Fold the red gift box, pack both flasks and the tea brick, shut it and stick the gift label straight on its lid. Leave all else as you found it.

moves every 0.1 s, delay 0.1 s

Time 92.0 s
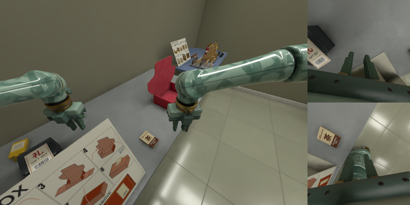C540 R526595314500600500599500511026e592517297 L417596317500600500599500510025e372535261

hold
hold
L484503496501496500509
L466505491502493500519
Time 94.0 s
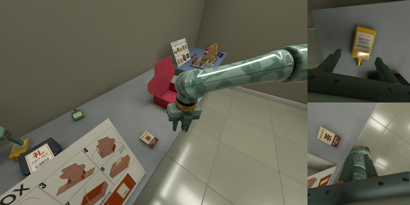C540 R526595315500600500599500511026e592517298 L328621307492599511582500557084e362546238

hold
hold
hold
hold
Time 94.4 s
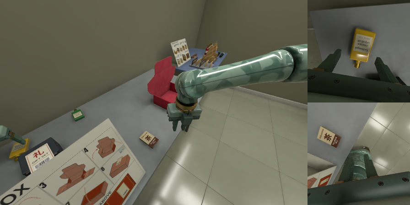C540 R526595315500600500599500511026e592518298 L328622309491599511581500559084e363547240

L501499501
hold
hold
L501500500
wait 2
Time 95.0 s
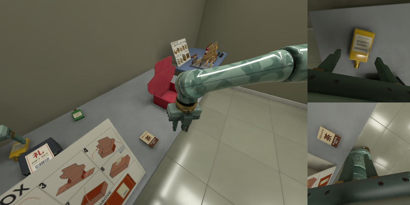C540 R526595315500600500599500511026e592518298 L328622309491599511581500559084e363547240

L500515504
L501529508
L501527506
L500516502
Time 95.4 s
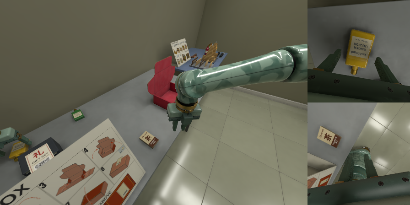C540 R526595315500600500599500511026e592517298 L328631312492599511581500559084e364550244

L500507500
hold
hold
L500499499500500500460
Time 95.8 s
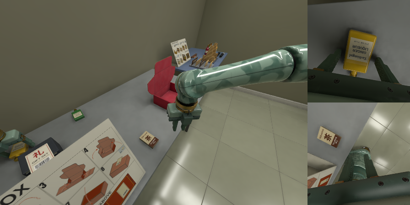C540 R526595315500600500599500511026e592517298 L328634312491599511581500559084e365552247

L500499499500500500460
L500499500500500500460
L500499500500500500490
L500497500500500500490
